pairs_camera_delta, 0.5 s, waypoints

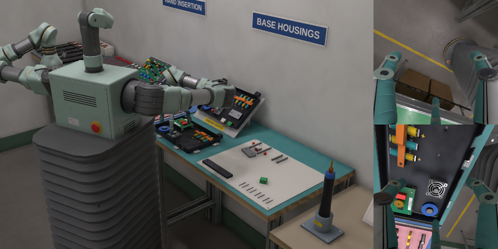R -57 -1 1982, 2 89 46, -93 19 -33, 130, tips 0 -72 147, 64 37 147, -64 37 147. L -596 -176 1931, 2 90 44, 100 -6 7, 142, tips 0 82 147, 71 -41 147, -71 -41 147. Base. Camera 1711, -2 -90 -44

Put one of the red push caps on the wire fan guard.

R: position x=+39 y=+6 z=-17 rotation rx=-0.2 ry=-2.9 rz=-1.4 grip=-35 thumb thumb_x=+0 thumb_y=+13 thumb_z=+0 index index_x=-20 index_y=-11 index_z=-1 middle middle_x=+20 middle_y=-11 middle_z=-1 | L: position x=+0 y=+0 z=+0 | base forward=+0 left=+0 turn_left=+0.0
